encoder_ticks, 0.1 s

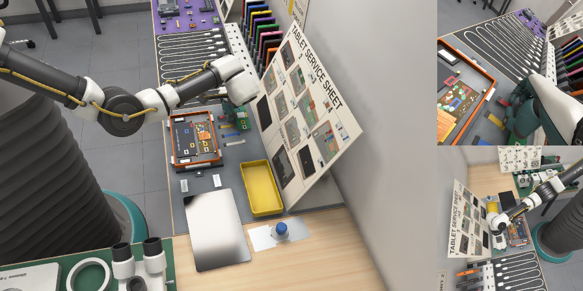R joints 32 25 58 55 -78 -70, 530 -363 770, -1 0 -100, 60 80 -1, 2, tips 17 34 107, 18 57 108, 6 45 63, -10 42 56, -22 42 51. Torso joints 372. Base. Camera -60 -851 1541, 48 43 -77, 65 -76 -2
2418,2336,2708,2679,1164,1254,2,17,34,107,18,57,108,6,45,63,-10,42,56,-22,42,51,372,0,0,2048

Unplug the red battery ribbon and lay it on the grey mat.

2429,2328,2665,2673,1187,1226,0,18,39,104,19,53,106,6,45,63,-11,43,56,-21,42,51,372,0,0,2048
